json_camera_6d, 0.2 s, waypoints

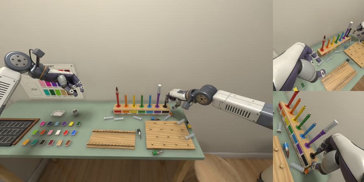R 203 78 685, -11 64 76, -60 -65 46, 19, tips 15 23 124, 15 71 125, 6 44 74, -10 41 66, -21 39 60. L -274 3 538, 56 80 21, -32 44 -84, 13, tips 15 -27 124, 15 -66 126, 6 -43 74, -10 -40 66, -21 -39 60. Base. Camera 557, 0 -84 -55
{"right": {"position": [0.203, 0.078, 0.685], "rotation": [-0.792, 0.409, -0.454, -0.601, -0.655, 0.458], "gripper": 0.019, "thumb": [0.015, 0.023, 0.124], "index": [0.015, 0.071, 0.125], "middle": [0.006, 0.044, 0.074], "ring": [-0.010, 0.041, 0.066], "little": [-0.021, 0.039, 0.060]}, "left": {"position": [-0.274, 0.003, 0.538], "rotation": [0.762, -0.403, -0.506, -0.321, 0.444, -0.837], "gripper": 0.013, "thumb": [0.015, -0.027, 0.124], "index": [0.015, -0.066, 0.126], "middle": [0.006, -0.043, 0.074], "ring": [-0.010, -0.040, 0.066], "little": [-0.021, -0.039, 0.060]}, "base": [0.000, 0.000, 0.000]}

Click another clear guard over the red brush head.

{"right": {"position": [0.201, 0.093, 0.693], "rotation": [-0.704, 0.553, -0.446, -0.710, -0.565, 0.420], "gripper": 0.019, "thumb": [0.015, 0.023, 0.124], "index": [0.015, 0.070, 0.125], "middle": [0.006, 0.043, 0.074], "ring": [-0.010, 0.041, 0.066], "little": [-0.021, 0.039, 0.059]}, "left": {"position": [-0.274, 0.002, 0.538], "rotation": [0.762, -0.404, -0.506, -0.321, 0.444, -0.837], "gripper": 0.013, "thumb": [0.015, -0.026, 0.124], "index": [0.015, -0.066, 0.126], "middle": [0.006, -0.043, 0.074], "ring": [-0.010, -0.040, 0.066], "little": [-0.021, -0.039, 0.060]}, "base": [0.000, 0.000, 0.000]}
